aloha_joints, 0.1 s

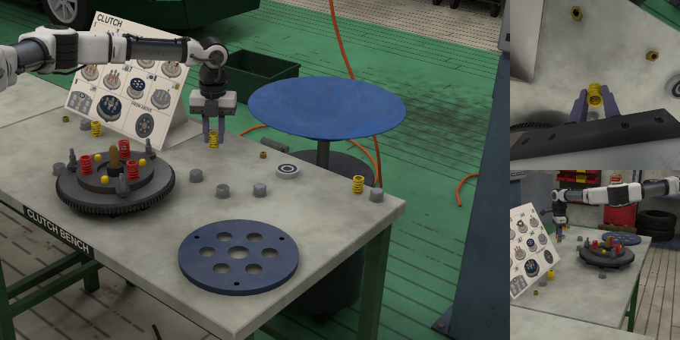R joints -50 81 95 65 -83 -81 -67, 848 183 64, 0 0 -100, 77 -63 0, 25. Torso joints 667. Base. Camera 35 -1144 820, 51 72 -48, 82 -57 1
[-0.867, 1.406, 1.659, 1.132, -1.454, -1.419, -1.166, 0.22, 0.667, 0.000, 0.000, 0.000]

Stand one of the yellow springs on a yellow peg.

[-1.008, 1.440, 1.669, 1.397, -1.461, -1.454, -1.287, 0.14, 0.667, 0.000, 0.000, 0.000]
